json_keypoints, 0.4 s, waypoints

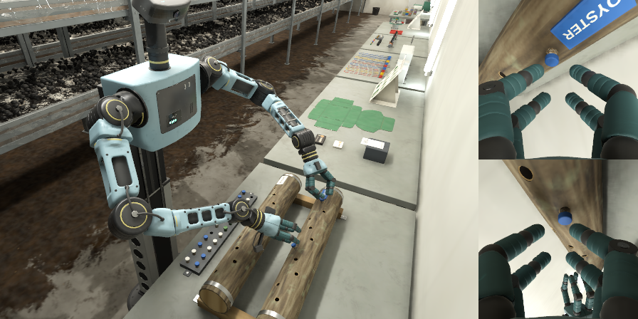R 564 -29 151, 71 47 -53, -70 34 -63, 25, tips 18 -22 131, 19 20 131, -19 17 131, -19 -17 131. L 600 213 166, 60 -35 -72, 67 71 22, 26, tips 18 19 131, 19 -23 131, -19 -17 130, -19 16 130. Base. Camera 720 -733 898, -38 74 -55, 88 47 3
{"right": {"points": [479.5, -85.0, 214.0, 580.1, -36.4, 164.8, 548.5, -20.9, 136.2], "thumb": [18.4, -21.9, 130.7], "index": [18.6, 19.6, 131.2], "middle": [-18.6, 16.8, 130.6], "ring": [-18.6, -16.8, 130.6]}, "left": {"points": [528.2, 254.8, 252.4, 616.0, 228.8, 171.4, 584.9, 196.3, 161.3], "thumb": [18.4, 19.5, 130.6], "index": [18.6, -22.9, 130.6], "middle": [-18.6, -16.7, 130.4], "ring": [-18.6, 16.5, 130.5]}, "base": [0.0, 0.0, 0.000]}

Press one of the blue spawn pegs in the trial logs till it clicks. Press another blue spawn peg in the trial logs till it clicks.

{"right": {"points": [493.9, -89.3, 214.1, 594.3, -40.6, 164.7, 563.0, -25.3, 136.5], "thumb": [18.4, -19.9, 131.6], "index": [18.6, 20.9, 131.2], "middle": [-18.6, 19.6, 131.5], "ring": [-18.6, -19.5, 130.5]}, "left": {"points": [539.7, 263.3, 246.4, 626.6, 236.3, 165.2, 597.1, 205.4, 155.7], "thumb": [18.5, 20.4, 130.6], "index": [18.6, -19.8, 130.6], "middle": [-18.6, -19.8, 131.4], "ring": [-18.6, 20.5, 131.4]}, "base": [-0.2, -0.1, 0.000]}
